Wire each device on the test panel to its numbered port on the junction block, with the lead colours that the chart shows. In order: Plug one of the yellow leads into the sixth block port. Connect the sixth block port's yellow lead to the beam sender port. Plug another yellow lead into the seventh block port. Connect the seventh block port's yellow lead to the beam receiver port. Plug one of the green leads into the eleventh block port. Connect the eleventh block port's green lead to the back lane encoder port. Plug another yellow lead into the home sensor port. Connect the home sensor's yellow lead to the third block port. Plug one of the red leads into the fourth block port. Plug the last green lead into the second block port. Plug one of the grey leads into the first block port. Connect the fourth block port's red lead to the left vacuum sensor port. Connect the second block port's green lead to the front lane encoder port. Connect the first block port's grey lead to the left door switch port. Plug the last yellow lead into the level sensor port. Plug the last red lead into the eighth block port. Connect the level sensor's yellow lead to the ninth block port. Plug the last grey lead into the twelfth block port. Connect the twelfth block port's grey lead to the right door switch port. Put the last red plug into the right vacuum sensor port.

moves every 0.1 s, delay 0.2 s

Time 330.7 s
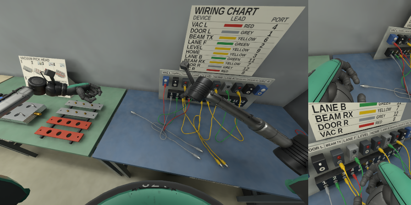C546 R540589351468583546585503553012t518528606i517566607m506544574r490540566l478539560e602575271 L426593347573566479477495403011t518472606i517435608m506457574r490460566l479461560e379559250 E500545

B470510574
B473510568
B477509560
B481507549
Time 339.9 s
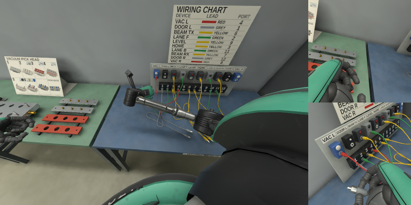C546 R487601375469559575594507534001t517534605i519556608m506545563r490542556l478542551e555589305 L379593299574566516525495403011t518472606i517435608m506457574r490460566l479461560e383559191 E472545

R543489511503518501500e494515481
R538492512499517501500e488510486
R531496512493515501500e482506493
R524500511488512501500e478502498
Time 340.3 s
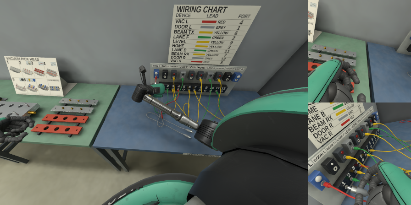C546 R505596380487554583599508510001t517534605i519556608m506545563r490542556l478542551e554595297 L380593299574566516525495403011t518472606i517435608m506457574r490460566l479461560e383559191 E472545

R517504510483509501500e472500501
R513507510480508501500t501513493i503483488r499501500e472495507
R509509512480506502500t501511494i503484489
R507510515483504502500t501510495i503485490
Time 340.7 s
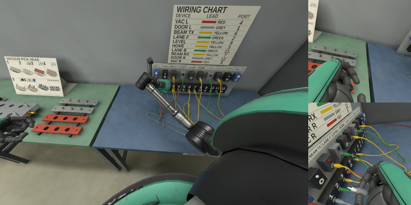C546 R514598385498572570599509493001t517534605i519556608m506545563r490543556l478542550e544595297 L380593299574566516525495403011t518472606i517435608m506457574r490460566l479461560e383559191 E472545

R506511518487503502500t501508496i502486491
R505512521491502502500t501509496
R504513524495501501500t501511494i503484489
R503512524t502513493i503483488
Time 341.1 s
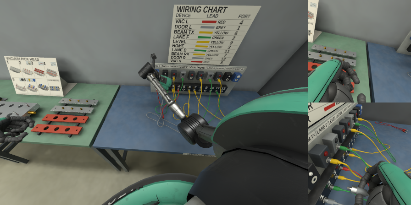C546 R517604392499584554599510487002t517534606i519556608m506545563r489543556l478542550e538590304 L380593299574566516525495403011t518472606i517435608m506457574r490460566l479461560e383559191 E472545

R501507516t502515491i503481486
hold
Rt502513493i503483488
Rt501508496i502487491m500501499r500500499
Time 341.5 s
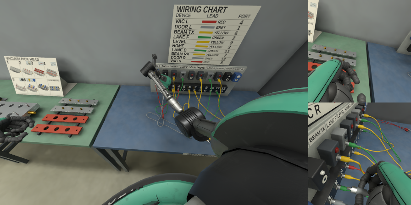C546 R517607398499585553599510486001t516534606i519556608m506545563r489543556l478542550e536586307 L380593299574566516525495403011t518472606i517435608m506457574r490460566l479461560e383559191 E472545

R501500500t501504498i501490494
hold
hold
Rm500499501
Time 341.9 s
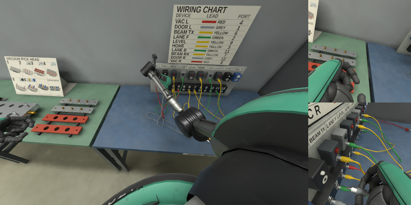C546 R517607398499585553599510486003t517534606i518556608m506546562r490543555l478542550e536586307 L380593299574566516525495403011t518472606i517435608m506457574r490460566l479461560e383559191 E472545

hold
hold
R501498508499501500500
R503497516498502501500
R503496520498502501500
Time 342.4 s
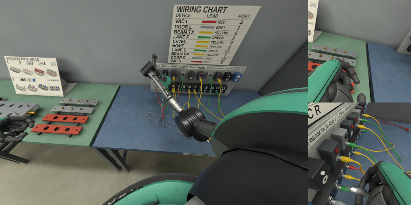C546 R517607399499585553599510486002t517533607i518556608m506545563r490543555l478542550e535585308 L380593299574566516525495403011t518472606i517435608m506457574r490460566l479461560e383559191 E472545

R503497519498502501500t500507496i502488493
R502497516t501509495i503486491
R501498511499500500500t500507496i500488493
R501499508i498491494
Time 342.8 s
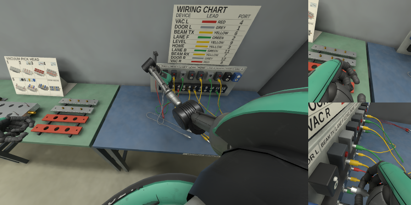C546 R519606407500586550598511483002t516534606i523555608m506545563r490543555l478542550e532578313 L380593299574566516525495403011t518472606i517435608m506457574r490460566l479461560e383559191 E472545

R501499506t502505497
R501499505
R500499505
hold
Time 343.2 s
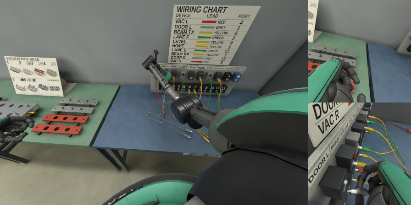C546 R519606410500587550598510483002t516534607i521556608m506545563r490543555l478542550e531575315 L380593299574566516525495403011t518472606i517435608m506457574r490460566l479461560e383559191 E472545

Rt502506496i500489493
Rt503508495i501488492
Rt503510494i501486491
Rt503512493i503485490
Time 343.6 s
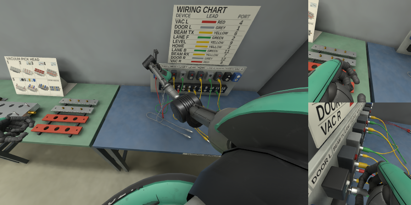C546 R519606411500587550598510483002t516534606i520556608m506545563r490543555l478542550e531575316 L380593299574566516525495403011t518472606i517435608m506457574r490460566l479461560e383559191 E472545

Rt502510495i503487492
Rt502511494i503485490
R501498502t503513493i504483489
R501496504t503515491i504482487
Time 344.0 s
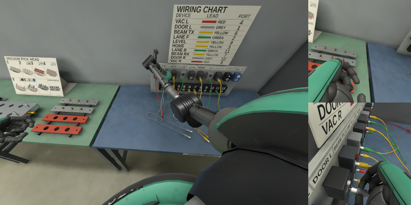C546 R519606411500587550598510483002t517534606i519556608m506545563r490543555l478542550e531575316 L380593299574566516525495403011t518472606i517435608m506457574r490460566l479461560e383559191 E472545

R500495506
R500495508
R500496510
R500497511t504517490i504481488
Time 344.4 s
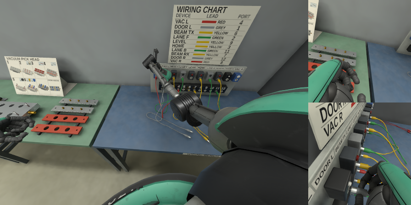C546 R519605412500587549598510483001t516534606i519556608m506545563r490543555l478542550e530573317 L380593299574566516525495403011t518472606i517435608m506457574r490460566l479461560e383559191 E472545

R500498509
hold
R500498504
R500499499
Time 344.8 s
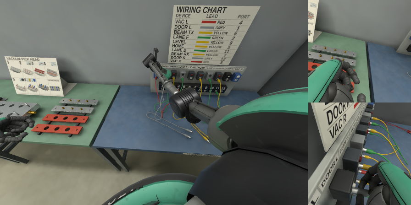C546 R519605414500587549598510483001t515534606i519556608m506545563r490543555l478542550e529570319 L380593299574566516525495403011t518472606i517435608m506457574r490460566l479461560e383559192 E472545

R500499498
hold
hold
hold
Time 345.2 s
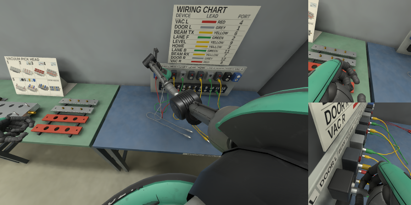C546 R519605413500587550598510483001t516534606i519556608m506545563r490543555l478542550e530572317 L380593299574566516525495403011t518472606i517435608m506457574r490460566l479461560e383559191 E472545

Rt504517491i504481488r500500501l500500501
Rt503511496i502489493m500499503r500499503l500500502
Rt502501499i500502498m500499506r500498508l501498507
Rt501495500i498509499m500498508r500498508l501498507
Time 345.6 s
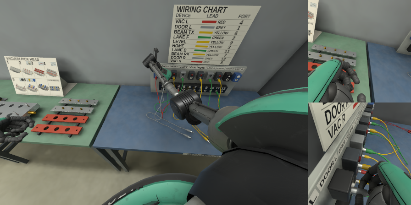C546 R519605413500587550598510483001t516534607i519556609m506544564r490543557l478542551e530572317 L380593299574566516525495403011t518472606i517435608m506457574r490460566l479461560e383559191 E472545

Rt501494500i498509499m500499508r500499506l501498505
Rt501494500i498508500m500500506r500499503l501499503
Rt501498500i500502500m500500502r500500502
Rm500501501l500500501
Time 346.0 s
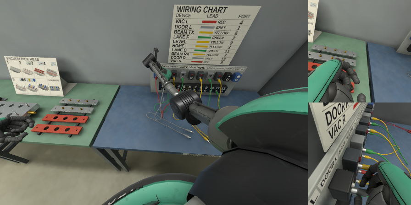C546 R519604413500587550598510483011t517528607i517566608m506543573r490540565l479539559e530572317 L380593299574566516525495403011t518472606i517435608m506457574r490460566l479461560e383559191 E472545

Rt500501500
hold
R500499499
R501495499
R501489496
R502480488
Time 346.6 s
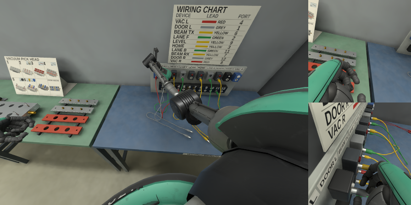C546 R519604413500587550598510483012t518528607i518566608m506544574r490541566l478539560e530572317 L380593299574566516525495403011t518472606i517435608m506457574r490460566l479461560e383559191 E472545

R502475480501500500500
R503475475502498500500
R504479473505495499500t499495500i499504500e521523486
R507486477511491498500t499490500i499510500
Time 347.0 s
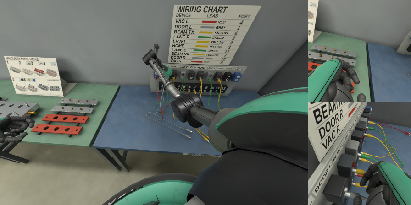C546 R520596407499586551598511484012t518528607i518566608m506544574r490541566l478539560e533578314 L380593299574566516525495403011t518472606i517435608m506457574r490460566l479461560e383559191 E472545

R509493481516487498500t498486504i498514504
R511499484517483499500t497485511i498516512
R512501484515481500500t498488514i499510513
R514502484511479501500t498493509
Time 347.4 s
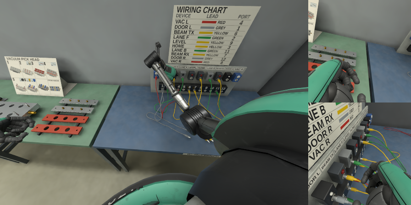C546 R522590398492576564599510500030t516516609i516578611m506544574r490541566l478539560e548591304 L380593299574566516525495403011t518472606i517435608m506457574r490460566l479461560e383559191 E472545

R515504484507477501500i500502503
R515505483503475500500i500502501e551506467
R515506483500474500500t501500500e551499469
R516507483498473499500t501498500
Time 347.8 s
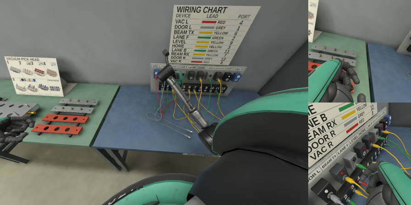C546 R527591392470566568594509533044t514507621i515587622m506544574r490541566l478539560e568597290 L380593299574566516525495403011t518472606i517435608m506457574r490460566l479461560e383559191 E472545

R516507483498473498500
R516507483498473498500
R515507483498473498500
R515507483499473499500e538479475
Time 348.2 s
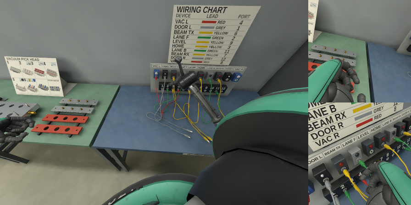C546 R532594384448569551575507566046t515505621i515588622m506544574r490541566l478539560e586593277 L379593299574566516525495403011t518472606i517435608m506457574r490460566l479461560e383559191 E472545

R515507483499473499500e536475478
R515507484499473498500t499500500
R514506484499473498500
R513507484499473498500
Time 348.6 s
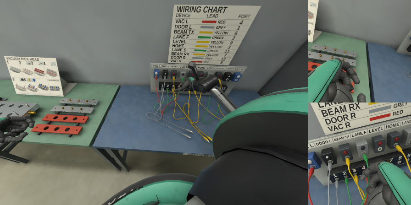C546 R538597375435571527544507589046t515505621i515588622m506544574r490541566l478539560e601583268 L380593299574566516525495403011t518472606i517435608m506457574r490460566l479461560e383559191 E472545

R513507483500473498500
R513506483500472498500
R513506483500472498500
R512506483501472498500
